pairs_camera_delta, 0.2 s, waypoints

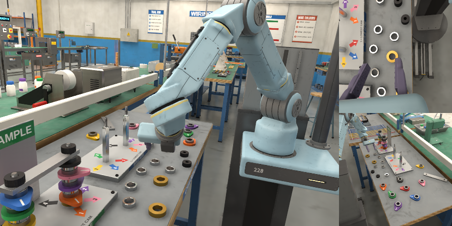R 3 94 692, 3 57 82, 99 9 -10, 54. Camera 404, 6 -96 -27

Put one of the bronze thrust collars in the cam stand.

position x=-3 y=+45 z=-36 rotation rx=+0.0 ry=+0.4 rz=-0.4
